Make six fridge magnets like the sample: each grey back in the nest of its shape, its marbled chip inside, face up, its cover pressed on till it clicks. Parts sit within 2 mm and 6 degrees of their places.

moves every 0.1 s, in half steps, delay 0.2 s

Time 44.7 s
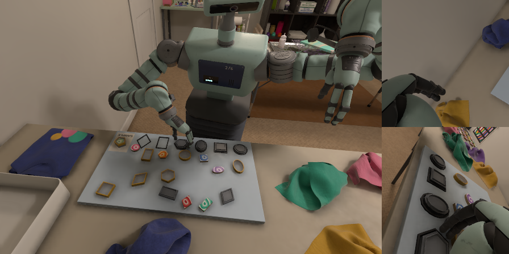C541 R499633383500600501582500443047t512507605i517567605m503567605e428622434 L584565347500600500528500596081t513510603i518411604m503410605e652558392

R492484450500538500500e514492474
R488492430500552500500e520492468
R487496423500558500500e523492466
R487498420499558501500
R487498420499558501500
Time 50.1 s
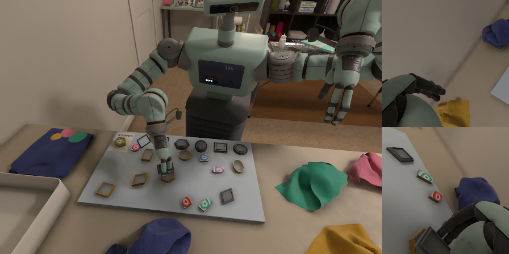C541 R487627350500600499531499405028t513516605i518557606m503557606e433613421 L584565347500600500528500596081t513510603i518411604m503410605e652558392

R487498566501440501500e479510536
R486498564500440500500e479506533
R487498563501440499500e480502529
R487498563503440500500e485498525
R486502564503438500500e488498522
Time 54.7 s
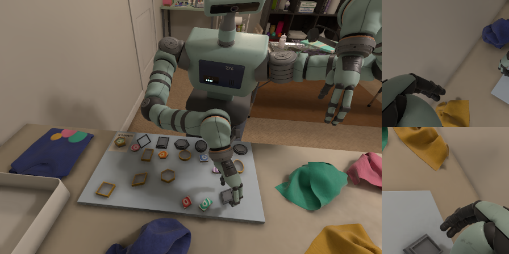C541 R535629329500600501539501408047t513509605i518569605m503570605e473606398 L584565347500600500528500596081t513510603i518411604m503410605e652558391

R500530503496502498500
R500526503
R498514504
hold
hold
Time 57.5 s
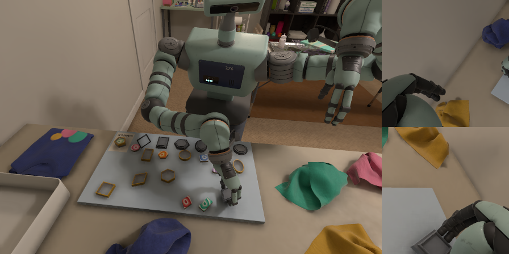C541 R535631329500600499539499408033t513513604i518559605m504560606e472608399 L584565347500600500528500596081t513510603i518411604m503410605e652558392

R443484544500490500500
R422494560501486501500
R415498567503484500500
R413498568501484499500
R413498568500484500500t501506499m499498499
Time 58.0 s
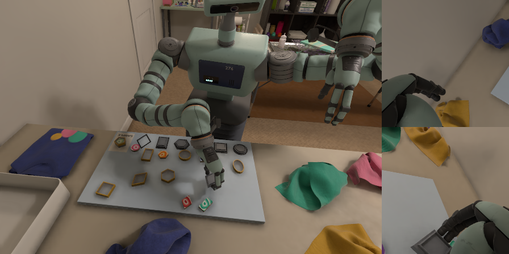C541 R521627340500600499547499411033t513513604i518559605m504560606e459610403 L584565347500600500528500596081t513510603i518411604m503410605e652558392

R413498568501484501500
R413498568503486500500e426512565
R413498568503486500500e432510570
R413498568503484500500e433504575
R413498568501484501500
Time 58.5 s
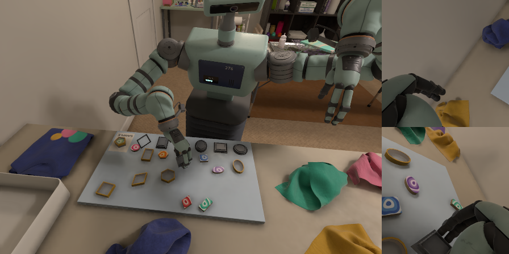C541 R498627358501600499558499419033t513514604i518559606m503560605e436615419 L584565347500600500528500596081t513510603i518411604m503410605e652558392

R415500567501484501500
R415498567503484500500
R413502568503484500500e457494593
R418506564501486501500e469498591
R434510549501490501500e481500571
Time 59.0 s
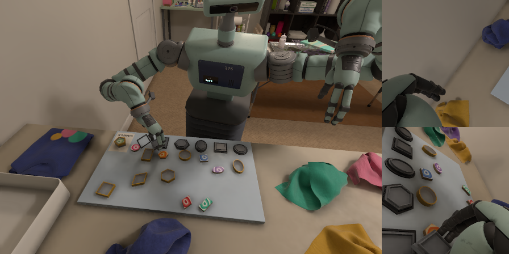C541 R474627377500600499570499429033t513514604i518559606m503560605e419614443 L584565347500600500528500596081t513510603i518411604m503410605e652558392

R457510533500492500500
R478506517
hold
R501498501501500501500
R501498501
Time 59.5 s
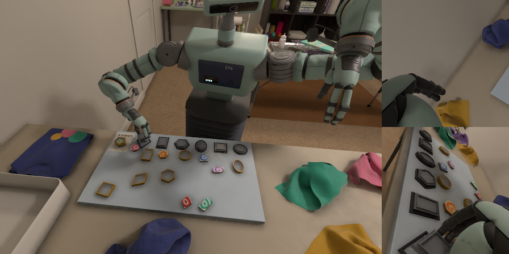C541 R462630386501600499575499434033t513514604i518559606m503560605e414614461 L584565347500600500528500596081t513510603i518411604m503410605e652558392

hold
R500506500
R501516499503500500500
R501516499
R500510500
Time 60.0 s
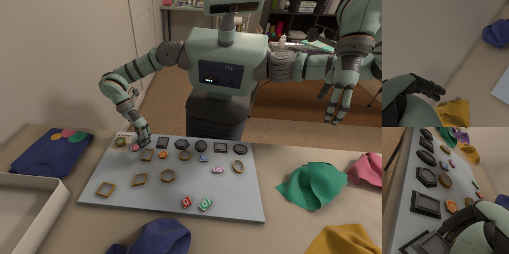C541 R462631386500600500575500434033t513514604i518559606m503560605e414614461 L584565347500600500528500596081t513510603i518411604m503410605e652558392

R500506503
R500502503
R501500501
hold
hold
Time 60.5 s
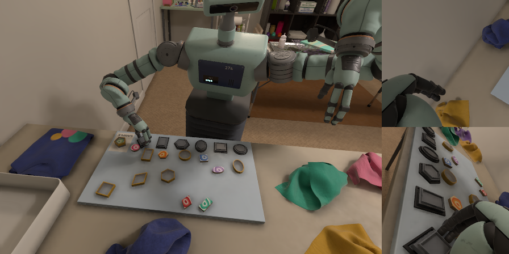C541 R462634386500600501575500434033t513514604i518559606m503560605e415616461 L584565347500600500528500596081t513510603i518411604m503410605e652558392

R500498503t500504500
Rt500501500i500499500m500499500
Rt500499500i500501500m500501500
Rt500499500i500502500
Rt500498500i500503500m500503500
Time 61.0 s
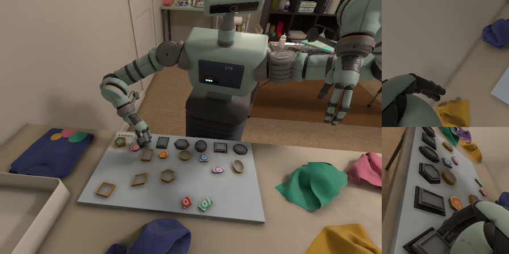C541 R462634386500600501575500434034t513513604i518559606m503559605e415616461 L584565347500600500528500596081t513510603i518411604m503410605e652558392

R501496501t500498500i500503500m500503500
R501480501t500496500i500504500m500506500
R499464499499502501500t500498500i500505500m500506500
R489464485497518500500t500501500i500505500
R479476471499536499500e498490486
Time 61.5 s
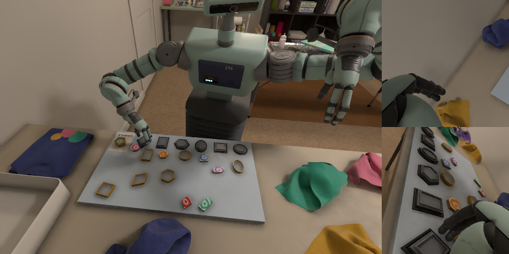C541 R462632386500600501575501434042t513509604i518564606m503564605e414615460 L584565347500600500528500596081t513510603i518411604m503410605e652558392

R473492462500544500500e502500485
R475506463500542500500
R487506480500526500500
R496500496499510501500m501500500
hold
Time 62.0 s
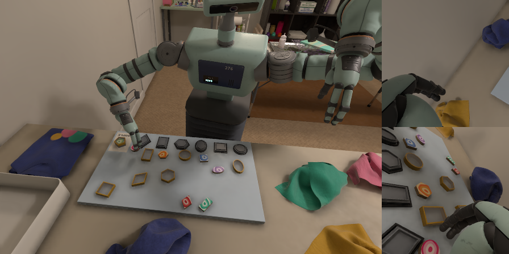C541 R456629377500600501550500414044t513511604i518568606m503567605e413612457 L584565347500600500528500596081t513510603i518411604m503410605e652558391

hold
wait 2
R501498501
R503498500
hold
hold
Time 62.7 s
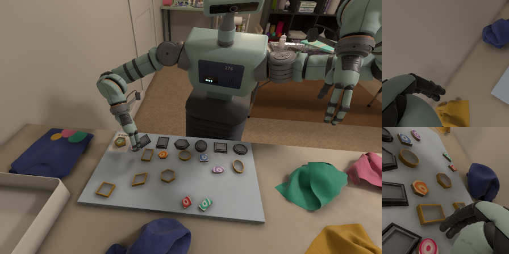C541 R456629377500600500549500413044t513511604i518568606m504567605e414612457 L584565347500600500528500596081t513510603i518411604m503410605e652558391

hold
R500506503500480500500
R500514503500464500500
R500516503499474499500
R500516503499490499500
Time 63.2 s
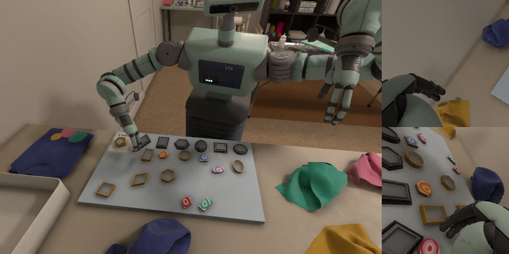C541 R456631377500600500557500418044t513511604i518568606m504567605e414613457 L584565347500600500528500596081t513510603i518411604m503410605e652558392

R500514503
R501510501
R501504501
hold
hold
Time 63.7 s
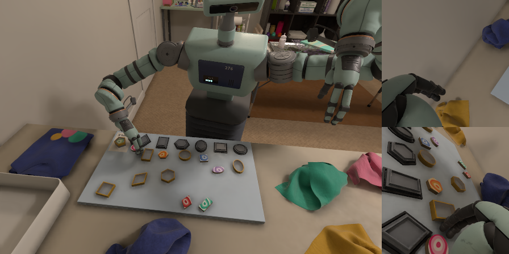C541 R456635377500600499564499423044t513511604i518568606m504567605e415616458 L584565347500600500528500596081t513510603i518411604m503410605e652558392

Rt500505500i500495499m500496500
hold
Ri500495500m500496500
Rt500505500i500496500m500496500
Ri500496500m500496500
Rt500505500i500496500m500496500
Ri500496500m500496500
Rt500505500i500496500m500496500
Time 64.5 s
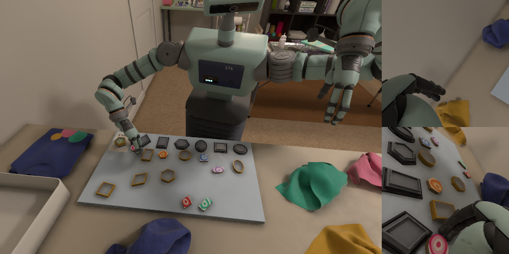C541 R456635377500600500564500423035t513513604i518561605m504561605e415616457 L584565347500600500528500596081t513510603i518411604m503410605e652558391

Rt500505500i500496500m500496500
Rt500506500i500496500m500496500
Rt500502499i500501500m500501500
Rt500506499i500498500m499500500
Rt500507499i500498499
hold
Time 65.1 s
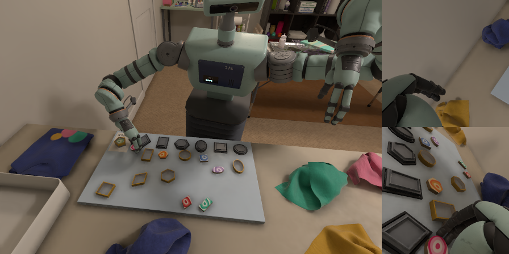C541 R456635377500600500564500423029t513515605i518556605m504556605e415616457 L584565347500600500528500596081t513510603i518411604m503410605e652558391

Rt500507499i499497499m500498499
hold
R501490501
R501476501e499492490
R510464502500500500500e498486483
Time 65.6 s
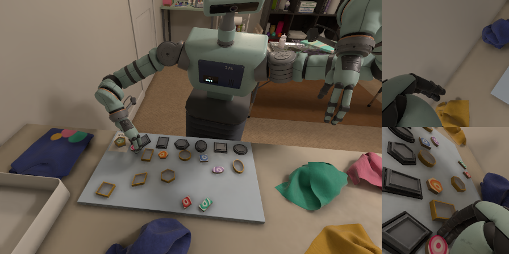C541 R456635377500600500564500423028t513516604i517557605m503557605e415616457 L584565347500600500528500596081t513510603i518411604m503410605e652558391

R530462503500502500500e497482476
R558472504500504500500e504488466
R589484503500504500500e515500451
R609492504500506500500e526506436
R614496504501506499500e533510426
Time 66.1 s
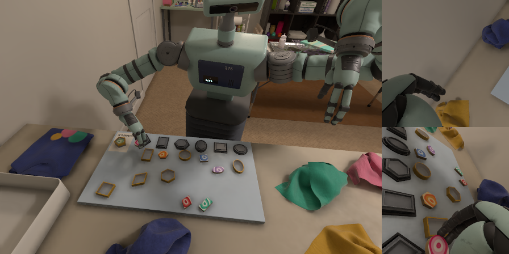C541 R463628377500600500562500422027t513517604i517557605m503557605e415612453 L584565347500600500528500596081t513510603i518411604m503410605e652558391

R614496504500506497500e542510421
R614496504499506499500e550508419
R614496504499506499500e559506416
R613496505499506499500e569504418
R613496505500506500500e577502419
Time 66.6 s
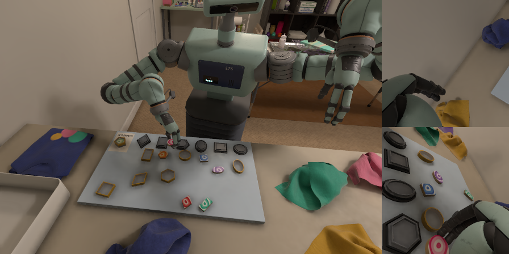C541 R494627377500600500558501418027t513517604i517557605m503557605e424613432 L584565347500600500528500596081t513510603i518411604m503410605e652558391

R614496504500506500500
R614496504500506497500
R613496505500506497500
R612496507499506499500e601494451
R610496505499506499500e607496460
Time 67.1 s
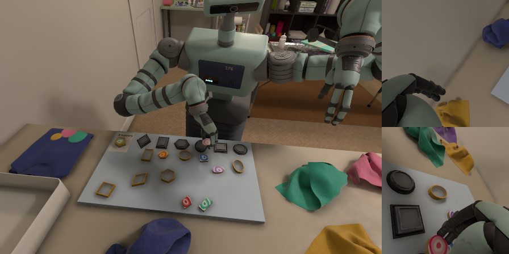C541 R526627377500600501553501415027t513517604i517557605m503557605e446611410 L584565347500600500528500596081t513510603i518411604m503410605e652558391

R596500504
R568508503499502499500
R538506503499502499500
R513502502500502497500t499506499i500496499m501498500
hold
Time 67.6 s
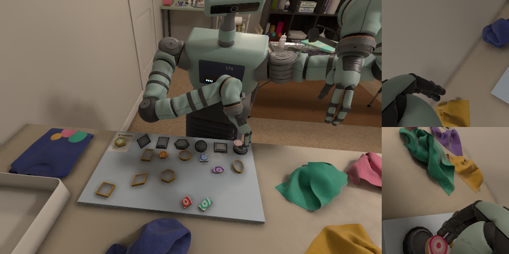C541 R553628378499600500549501413027t513517604i517557605m503557605e471609399 L584565347500600500528500596081t513510603i518411604m503410605e652558391

hold
hold
R500496503
R500498503
R500504503500502500500
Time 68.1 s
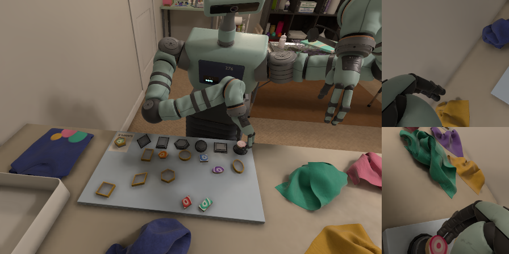C541 R555629378500600500548500412027t512517604i517557605m504557605e473609399 L584565347500600500528500596081t513510603i518411604m503410605e652558391

R500512503500504500500
R499512501
R499510501
R500506503
Rt501506499
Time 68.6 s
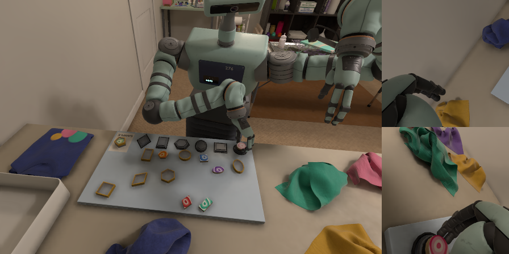C541 R555632378500600500547500412027t512517604i517557605m504557605e473611400 L584565347500600500528500596081t513510603i518411604m503410605e652558391

R498498504
hold
hold
Rt501504500i500497500
Rt500501500i500499500m500499500
R499498501t500499500i500501500m500501500
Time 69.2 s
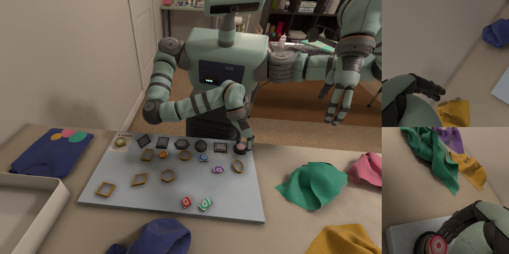C541 R555632378500600500547500412028t512517604i517557605m504558605e473612400 L584565347500600500528500596081t513510603i518411604m503410605e652558391

Rt500499500m500502500
Rt500498500i500502500m500503500
R498494504t500498500i500503500m500503500
R498478504t500496500i500504500m500504500
R496464501t500498500i500505500m500505500
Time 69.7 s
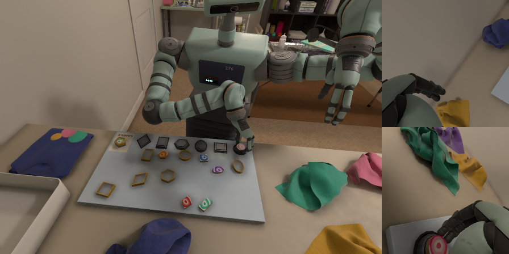C541 R555633378500600500547500412031t512515604i518558605m504559605e473612400 L584565347500600500528500596081t513510603i518411604m503410605e652558391

R479470495500506500500i500504500
R458484487500514500500t501501500i500503500
R426492475500526500500e447498510
R397496467500534500500i500501500e427500518
R386498464499536501500e420498525
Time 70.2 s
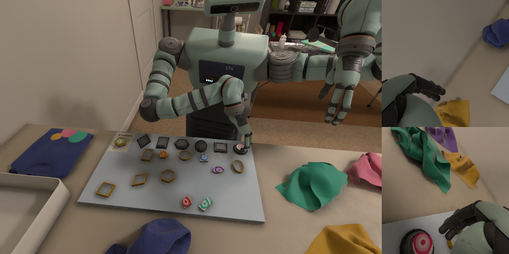C541 R552627377500600500544500410039t512513604i518564605m504565606e469608399 L584565347500600500528500596081t513510603i518411604m503410605e652558391

R388500464499536501500e425498528
R415506472500530500500
R444510483501520501500
R472506493
R492500500499502501500
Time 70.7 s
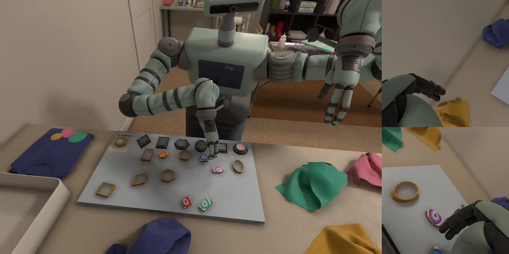C541 R523628367501600500512500401039t513513604i518565605m504565606e450607406 L584565347500600500528500596081t513510603i518411604m503410605e652558392

hold
hold
R500514503
R500530503499498499500
R499526501
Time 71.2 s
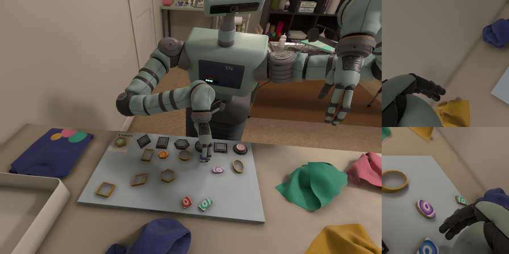C541 R519629366500600500508500400039t513513604i518565605m504565606e448608407 L584565347500600500528500596081t513510603i518411604m503410605e652558392

R499514501
hold
hold
hold
Rt500503500i500497500m500497500
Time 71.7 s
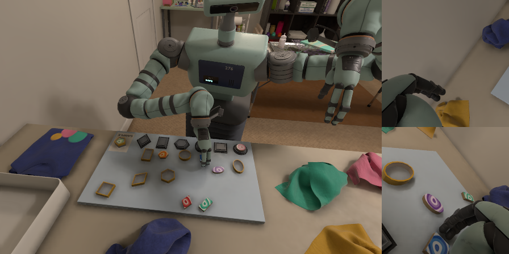C541 R519635365501600499509499400039t513513604i518565605m504565605e448612409 L584565347500600500528500596081t513510603i518411604m503410605e652558392

Rt500505500i500495500m500495500
hold
Rt500505500i500495500m500495500
Rt500505500i500495500m500495500
Ri500495500m500495500
Rt500505500i500495500m500495500
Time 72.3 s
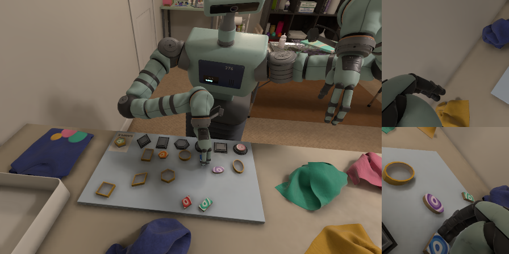C541 R519635366501600500509500400030t513517605i518559605m504560605e448612409 L584565347500600500528500596081t513510603i518411604m503410605e652558392

Rt500501500i500499500m500495500
Rt500505499i500498499m500499499
Rt500507499i500497499
hold
Rt501508499i500496500m500498500
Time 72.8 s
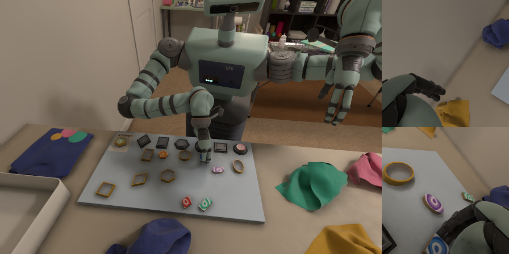C541 R520635365501600500509500400026t513517605i518556605m504556606e448612409 L584565347500600500528500596081t513510603i518411604m503410605e652558391

hold
hold
R499496501
R498482504
R504468507501502501500
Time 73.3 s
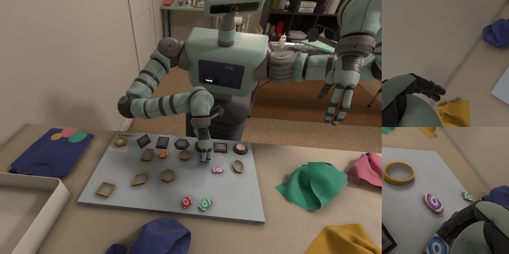C541 R519635366501600500509500400025t513518605i518555606m504556606e448612409 L584565347500600500528500596081t513510603i518411604m503410605e652558391

R531464528501510501500
R561468552500518500500
R575482564500522500500
R572496561500522500500
R544500539500514500500
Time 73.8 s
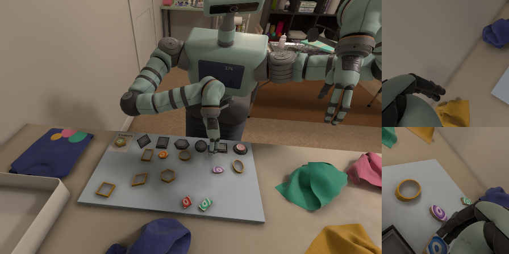C541 R526629371500600500502500400025t513518605i518556606m504556606e454604402 L584565347500600500528500596081t513510603i518411604m503410605e652558392

R511498515501506499500
hold
hold
hold
hold
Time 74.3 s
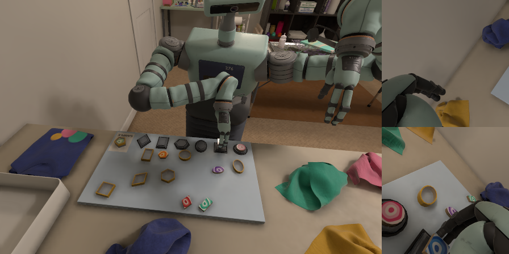C541 R536629379500600500491500400025t513518605i518556606m504556606e465594396 L584565347500600500528500596081t513510603i518411604m503410605e652558391

R501506501e500522506
R499514501e500530506
R499514501e500526506
R499510501
R500504503
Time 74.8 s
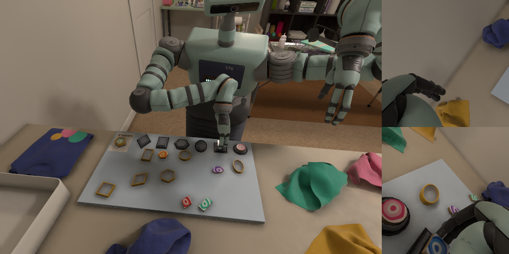C541 R536631379500600500491500400025t513518605i518556606m504556606e465597397 L584566347500600500528500596081t513510603i518411604m503410605e652558391

R498502504
hold
R500498503
R500498503
hold
hold
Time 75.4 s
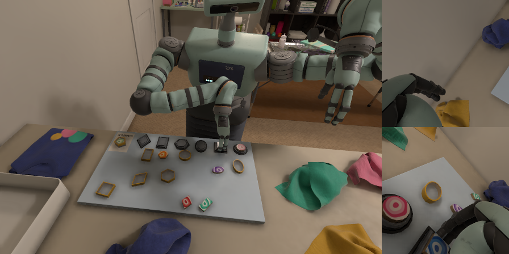C541 R536633379500600500491500400025t513518605i518556606m503556606e465599397 L584565347500600500528500596081t513510603i518411604m503410605e652558391

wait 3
R498498504
hold
hold
Rt500505499i500497499m500498499
Rt500502500i500499500m500499500
Rt500499500i500501500m500501500
Rt500499500i500501500
Rt500498500i500502500m500502500
R499494501t500497500i500503500m500503500
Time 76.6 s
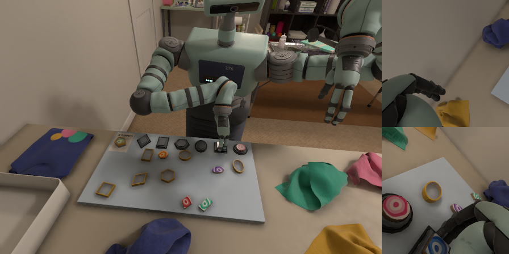C541 R536633379500600500491500400027t513517605i518557606m503557606e465599397 L584565347500600500528500596081t513510603i518411604m503410605e652558391

R499478501t500494500i500508500m500508500
R497464494500498500500t500497500m500506500
R491470454500484500500t500500499i500504499
R483486410500470500500
R474502388499464499500t500502500
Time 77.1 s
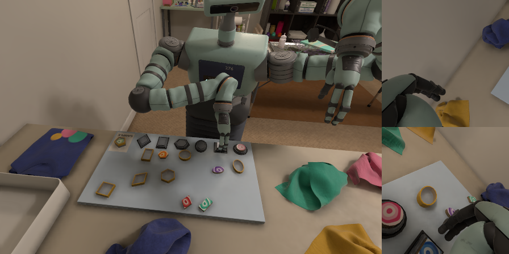C541 R536628377500600500493500400039t513513605i518564606m503564606e464596397 L584565347500600500528500596081t513510603i518411604m503410605e652558391

R474510391497464500500t500501500m500499499
R483508434496478501500
R494500478
hold
R498498504499500499500
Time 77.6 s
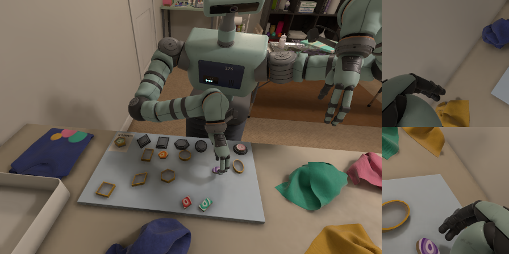C541 R531629354499600501519501402036t513515604i518564605m503564605e461609402 L584566347500600500528500596081t513510603i518411604m503410605e652558392

R497498503
R499500501
R500514503499498499500
R500528503499494499500
R499524501
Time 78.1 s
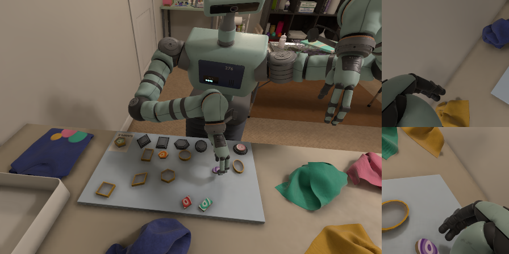C541 R531630353500600500520500402036t513515604i518564605m503563605e460609402 L584565347500600500528500596081t513510603i518411604m503410605e652558391

R499514501
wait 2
Rt500502500i500498500m500498500
Rt500505500i500495500m500496500
hold
Ri500496500m500496500
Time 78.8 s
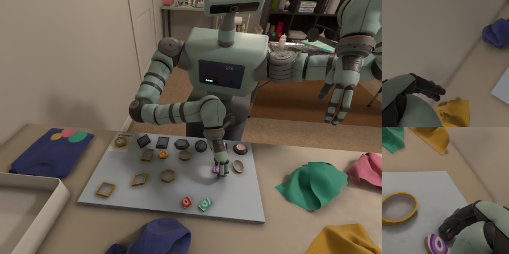C541 R531635353501600500522499402036t513515604i518564605m503563605e460613404 L584565347500600500528500596081t513510603i518411604m503410605e652558392

Rt500504500i500496500m500496500
Rt500504500i500496500m500496500
Rt500505500i500496500m500496500
Rt500505500i500496500m500496500
Rt500505500i500496500m500496500
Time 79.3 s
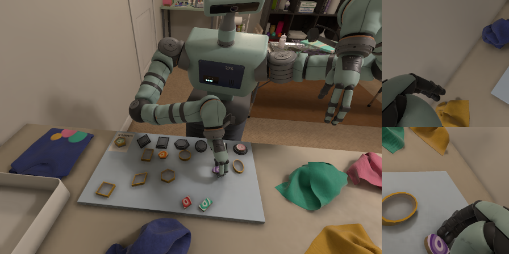C541 R531635353501600500522499402025t513519605i518557605m504557605e460613404 L584565347500600500528500596081t513510603i518411604m503410605e652558391

Rt500502499i500499500m500501500
R499500501t500506498i500498499m500500499
Rt500507498m500499499
Ri499497499
hold
